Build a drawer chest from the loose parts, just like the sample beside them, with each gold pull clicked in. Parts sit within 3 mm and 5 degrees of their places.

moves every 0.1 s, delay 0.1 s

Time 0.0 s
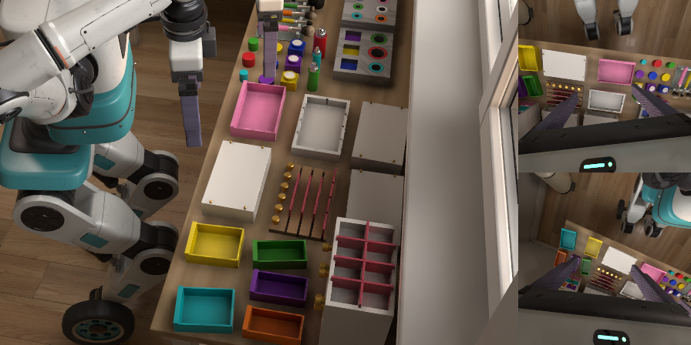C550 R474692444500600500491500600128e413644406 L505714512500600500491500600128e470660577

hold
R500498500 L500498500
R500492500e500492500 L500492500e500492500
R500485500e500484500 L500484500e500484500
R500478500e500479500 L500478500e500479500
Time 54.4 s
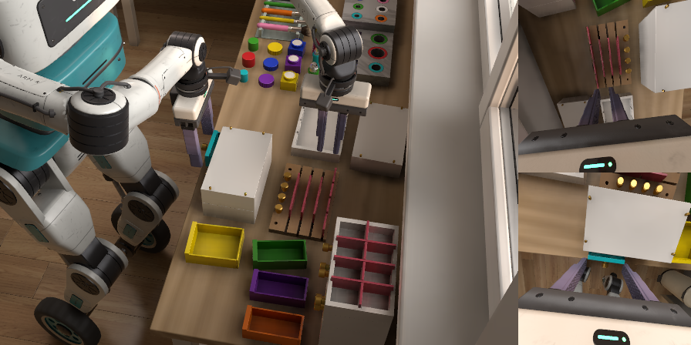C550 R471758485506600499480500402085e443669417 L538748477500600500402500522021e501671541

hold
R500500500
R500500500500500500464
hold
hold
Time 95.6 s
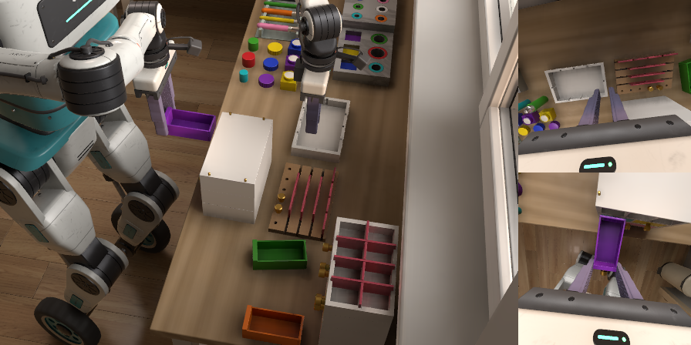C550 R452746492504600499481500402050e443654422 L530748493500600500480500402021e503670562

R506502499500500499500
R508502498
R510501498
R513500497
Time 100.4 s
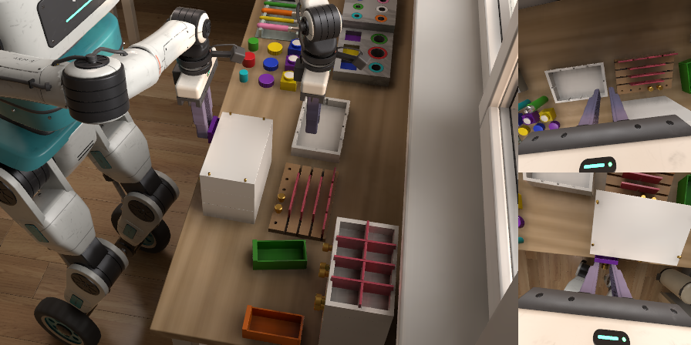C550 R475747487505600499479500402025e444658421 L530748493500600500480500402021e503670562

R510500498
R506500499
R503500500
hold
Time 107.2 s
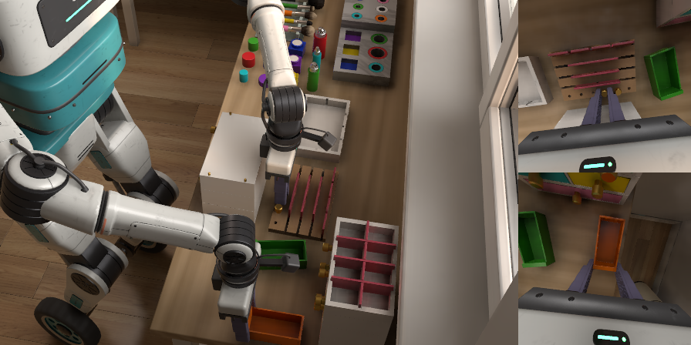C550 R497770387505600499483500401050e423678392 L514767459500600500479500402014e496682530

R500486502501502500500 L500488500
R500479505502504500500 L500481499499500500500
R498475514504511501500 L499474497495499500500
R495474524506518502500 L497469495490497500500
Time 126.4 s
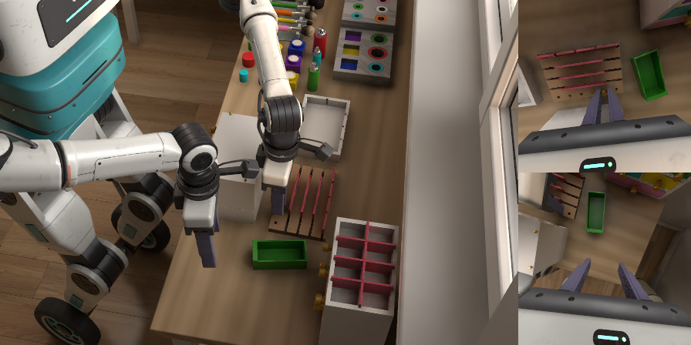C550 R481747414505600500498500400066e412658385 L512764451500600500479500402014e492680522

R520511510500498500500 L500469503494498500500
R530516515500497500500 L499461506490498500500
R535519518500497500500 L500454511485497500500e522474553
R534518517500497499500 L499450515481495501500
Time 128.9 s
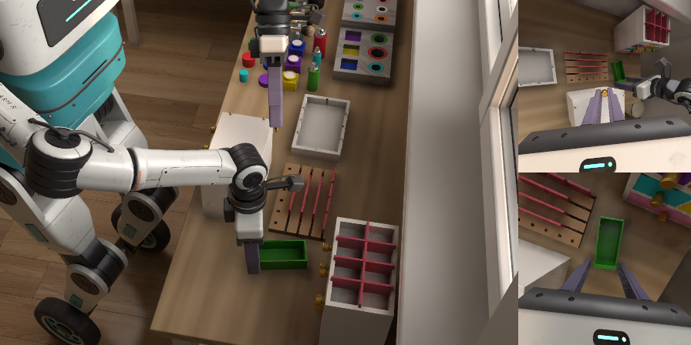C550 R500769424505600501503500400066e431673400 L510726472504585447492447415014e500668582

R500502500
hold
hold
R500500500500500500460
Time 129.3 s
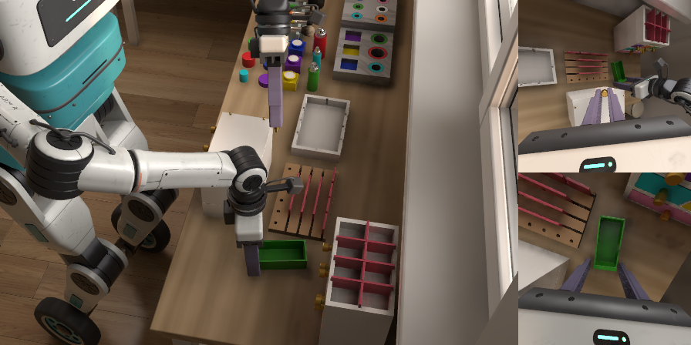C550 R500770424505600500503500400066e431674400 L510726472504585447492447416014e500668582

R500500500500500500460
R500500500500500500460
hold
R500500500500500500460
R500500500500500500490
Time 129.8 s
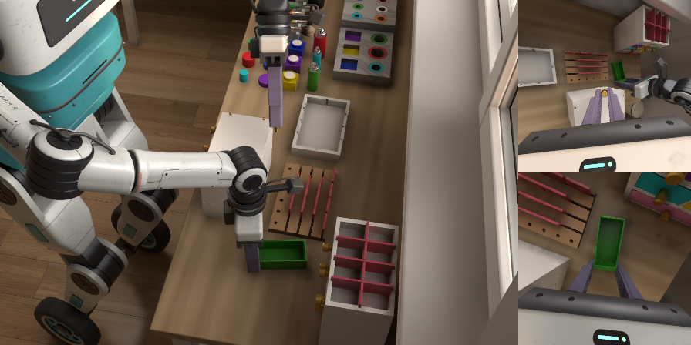C550 R500770424505600501503500400050e431674400 L510726472504585447492447416014e500668582

R500500500500500500490
R500500500500500500490
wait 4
R500497500 L497499497498500500500
R500494500 L493499493495499500500
R500487500500501500500 L484498484489498501500
R499480501501503500500 L475496475482497502500
R497476503503510501500 L468494468477496502500
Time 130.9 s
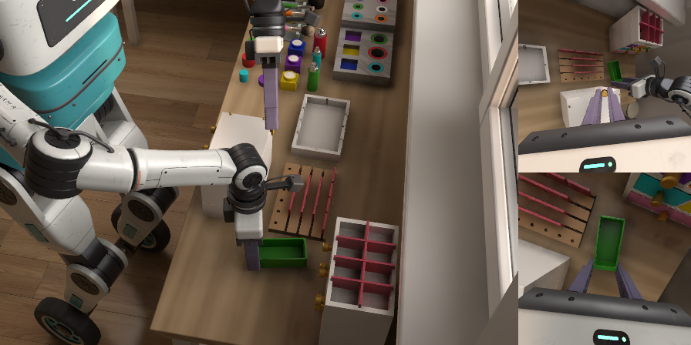C550 R500766424505600501502500400050e430671399 L505725466505578437494437422014e499672584

R495477505505517502500 L464492465475496503500e497528502
R494477507507524503500 L465493466476497504500e497533497
R492478508508528503500 L470495468480497503500
R491478508508529504500e492487493 L480499472486498502500
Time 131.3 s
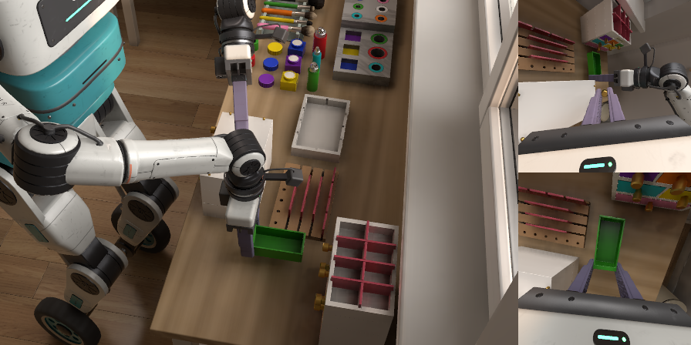C550 R498756426503600508473508404050e427666396 L491723452506552415501415448014e498687583

R491478509509529505500 L490502477492499501500
R492477509509529506500 L498504486
R492478509508529507500 L500503493499500500500
R491478508508529508500 L501501497
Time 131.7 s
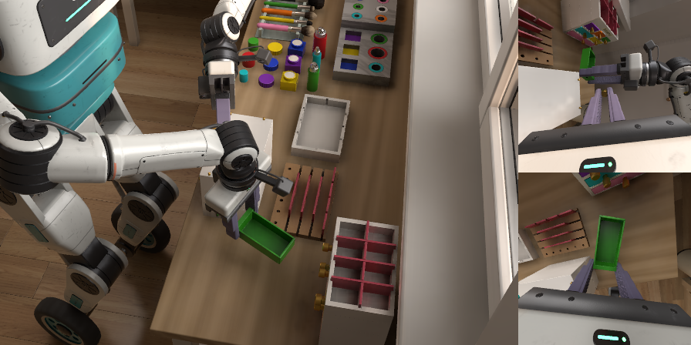C550 R494746430502598519434515427050e423661393 L487724443507543410503410457014e497695578

R492478508508528509500
R492477508507527510500
R492478509507527510500
R492480508506525510500
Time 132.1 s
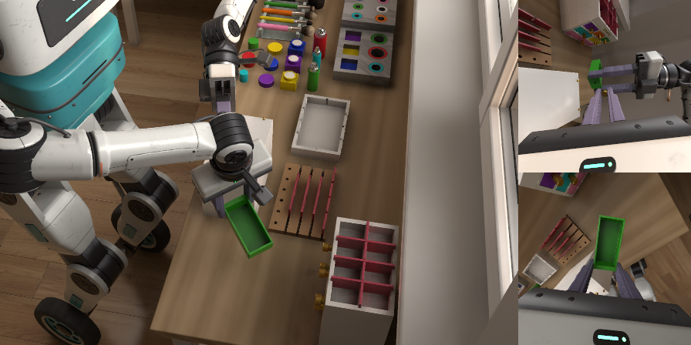C550 R490737433499595530408510463050e420658391 L487724443506542410503409458014e497695577

R493482506506522509500
R496488505504516506500
R498493503502509504500
hold
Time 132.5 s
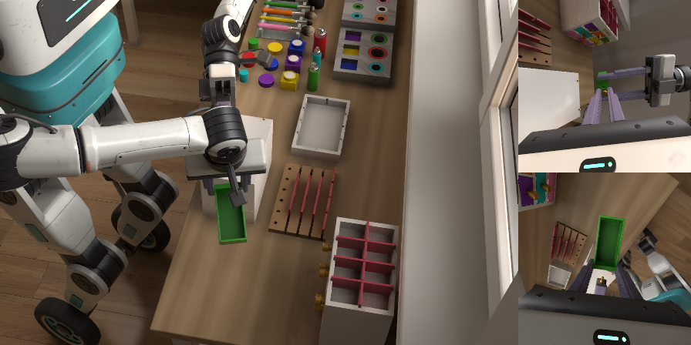C550 R488730436498593537400501491050e418656389 L487724443506542410503409458014e497695578

hold
R499500499
hold
R500500500
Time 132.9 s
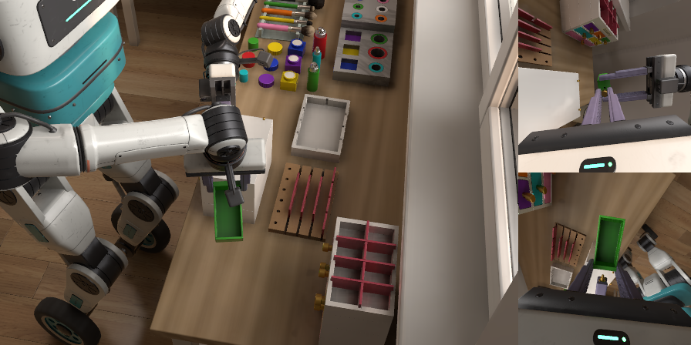C550 R487729436497593537400500493050e418656389 L487724443506542410503409458014e497695578

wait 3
L500501499
L500501497
L499502494
L499504492
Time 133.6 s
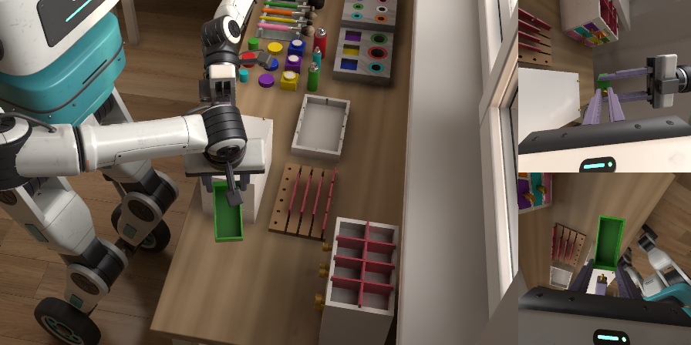C550 R487730436497593537400500493050e418656389 L487724442506542410503409458014e497695576

L500504492
L500503493
L500503493
L500503493
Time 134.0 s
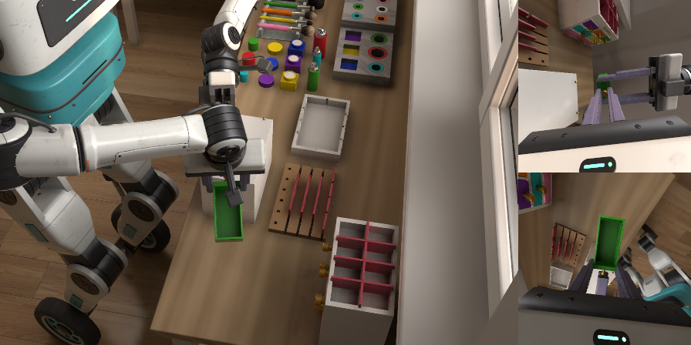C550 R487730436497593537400500492050e418656389 L487726438506542410503409458014e497697573

L501503493e501500491
L501503494e501500493
L500502495e501500494
L500502496500499500500
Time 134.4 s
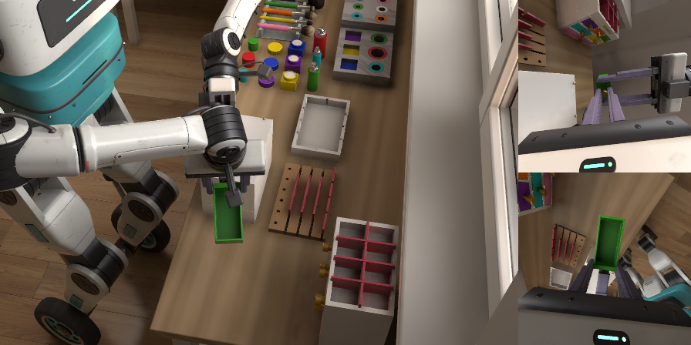C550 R487730435497593536400500493050e418656389 L487727436506543410503409458014e497697571

L500501498
L500500500
L500499502
L500498503
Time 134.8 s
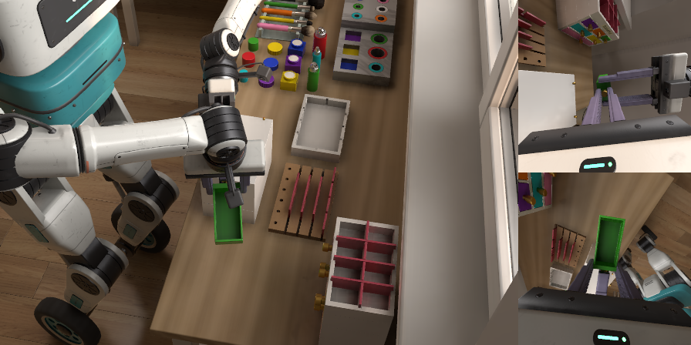C550 R487730435497593537400500493050e418656389 L487727436507542410503409458014e497697571

L500498503
L500498502
hold
L500499501
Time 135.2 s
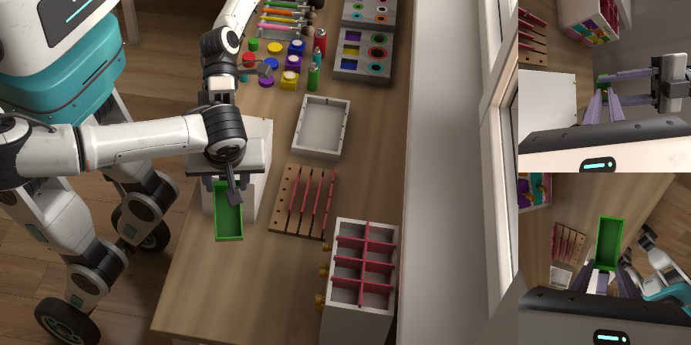C550 R487729436497593537400500492050e418656390 L487726437507543410503410457014e497697572

hold
hold
hold
L500500501500500500510
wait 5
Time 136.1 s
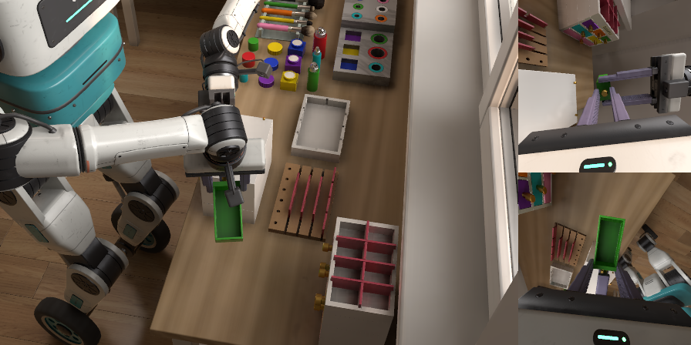C550 R487730436497593537400500493050e418656389 L487726437507543410503410457024e497697572

L500499501
L499498504
L499496509
L500494514
R498500500500499499500 L505491519503502497540
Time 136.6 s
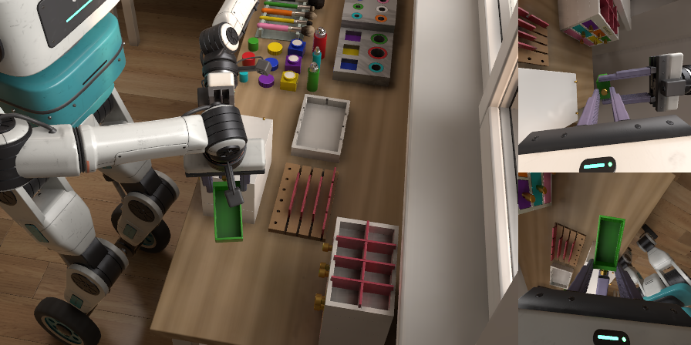C550 R487730436497593537400500493050e418656389 L487725440507543410503410457024e497696576

R494501501499497499500 L512490523507505491540e507462517
R486502504498492497500 L521491526511509485540e508445516
R474504508496486494500 L530491530516513481540e505438514
R466506510494482492500e488497493 L536493533518515479540e500439512
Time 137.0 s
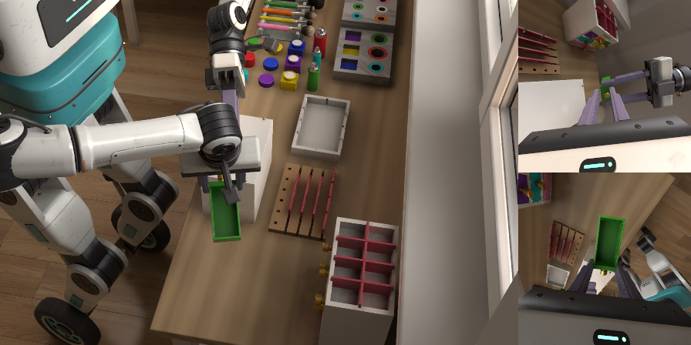C550 R483730437498594535401504484050e414655387 L494721451507553415484417447032e499675583

R461506511493479492500e478491490 L537501535519518479540e497453509
R458507511493476492500e478491491 L538509536519520480540
R455507513493474492500e479493492 L538515537520522481540
R452509516492473493500 L538520538521524481520
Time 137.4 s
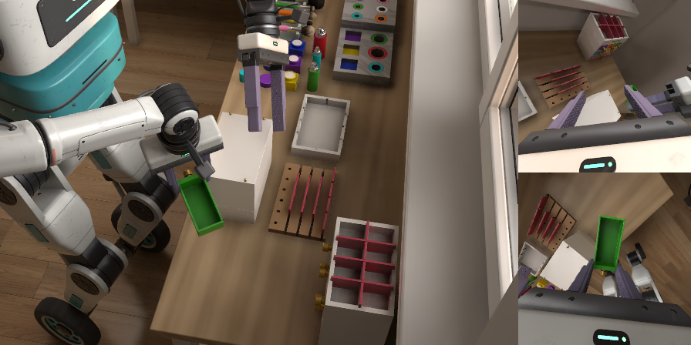C550 R465733442501597524413513452050e404652382 L510722467505573432446445436114e498662586

R454509519491472494500 L540522540521527482500
R459509523491472495500 L541523541521529484500
R469511528491473496500 L536527542521529486500
R479513531491474497500 L529532542521530488500
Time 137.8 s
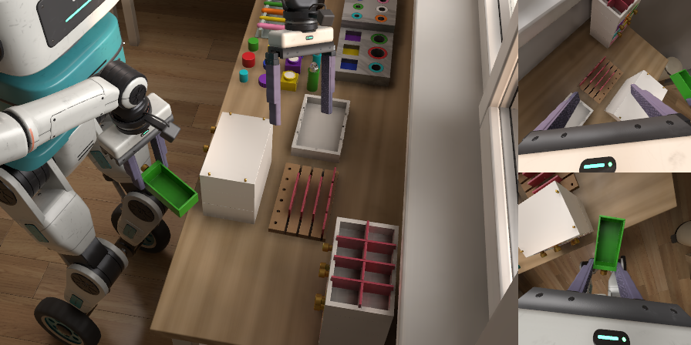C550 R447737450503599511442511419050e406649384 L527732485503590456414480454123e499662583

R495516530492475498500e546494529 L521539542520531491500
R508517528493477498500 L515543543520532493500
R511513520495484499500 L511542541519530495500
R507506511498491499500 L509536535516526497500
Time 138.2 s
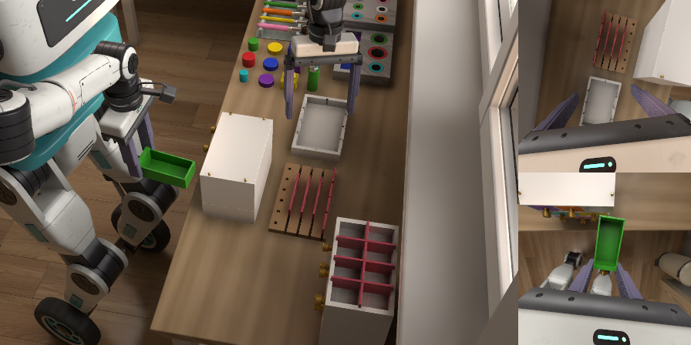C550 R445744463504600500475501403050e424648397 L535749503500599485400499496123e501666577

R503502504 L506524524511518498500e502502490
R501501501500499499500 L503514514507511499500e501501494
L502505506e501501496
L500502502501501500500
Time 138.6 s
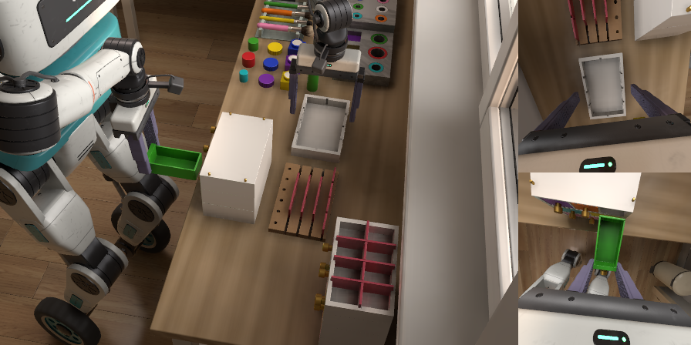C550 R447745465505600499480500402050e426648398 L538759513499600500402500520123e502668574

hold
hold
hold
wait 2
L500502499
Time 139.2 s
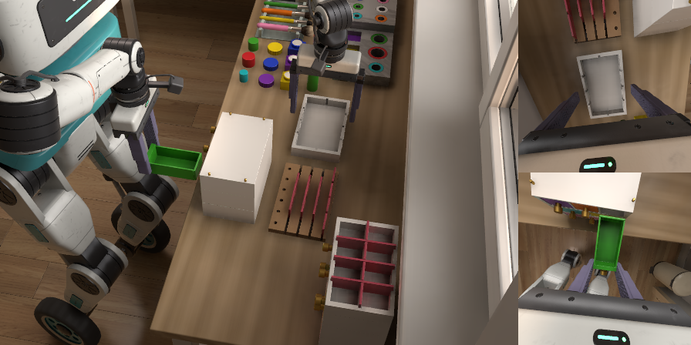C550 R447746465505600499480500402050e426648398 L538759513500600500402500520123e502668574

R501501500 L501504499
R505502499 L501510499
R508503498 L501514499
R510502497 L500517500
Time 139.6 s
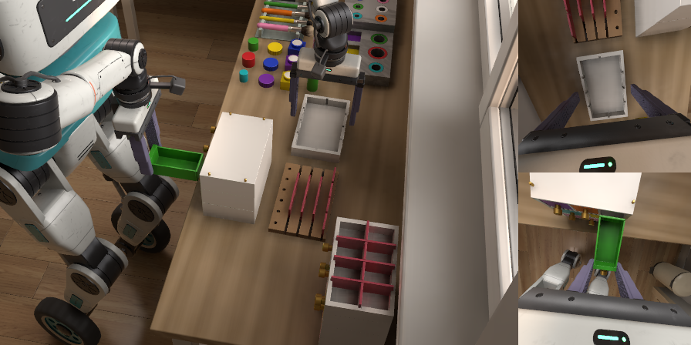C550 R449746464505600499480500402050e426649398 L538762512500600500402500520123e502670573

R512501497 L500518500
R516500497 L500517500
R519499496 L500514500
R523499495 L500509499
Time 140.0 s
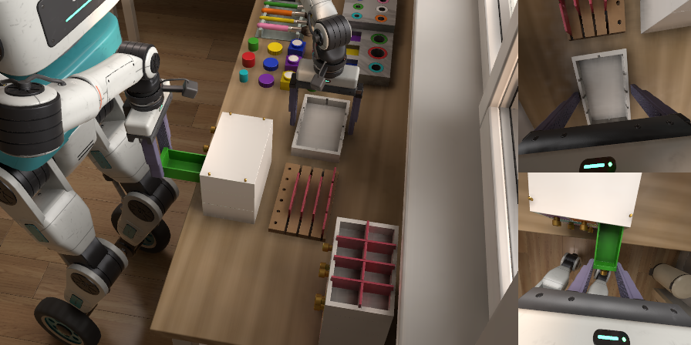C550 R455747463505600499480500402050e427650399 L538770512500600500402500520123e502673572

R526500495 L500505499500500499460
R526501494 L500502500500500499460
R525500494 L500500501500500500460
R521500495
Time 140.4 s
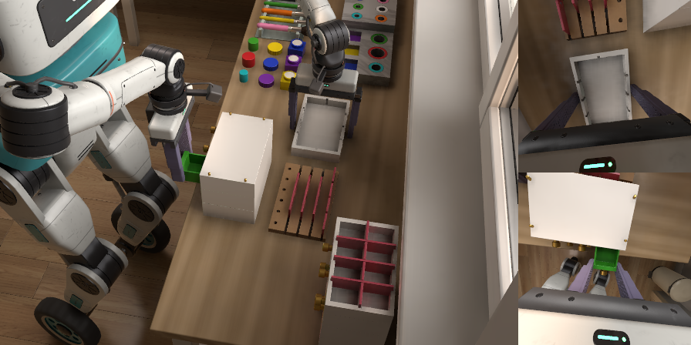C550 R466747460505600499480500402050e429652400 L538771512500600500402500520123e502674571

R516501497
R509501499 L500500500500500500460
R504500499 L500500500500500500490
L500500500500500500490
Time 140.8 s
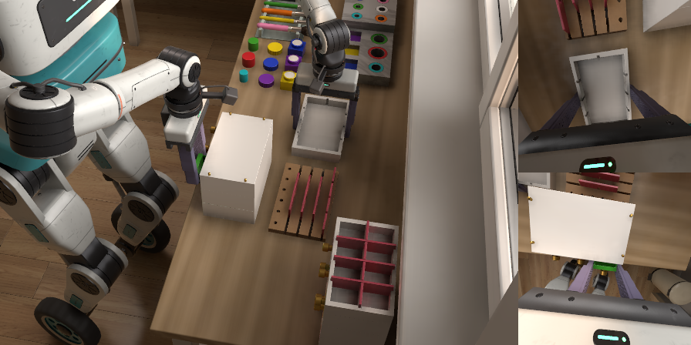C550 R471747460505600499480500402050e430653401 L538771512500600500402500520110e502674571

R500500500500501500500 L500500500500500500490
hold
R500500500
hold
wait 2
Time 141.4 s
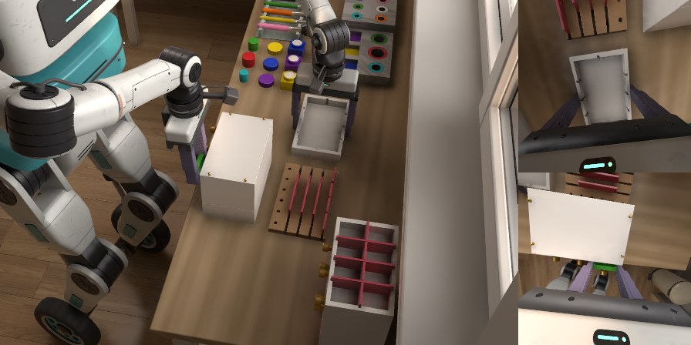C550 R471747460505600499479500402050e430653401 L538771512500600500402500520110e502674571

hold
R500500500500500500510
R500500500500500500508
hold
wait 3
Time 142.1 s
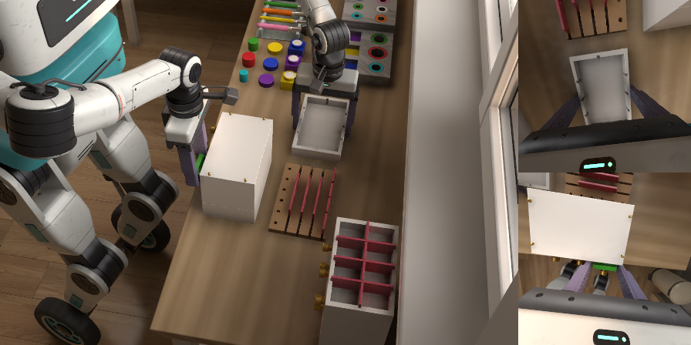C550 R471747460505600499479500402058e430653401 L538771512500600500402500520110e502674571

R499500500
R497500501
R494499501e499495501
R489499502
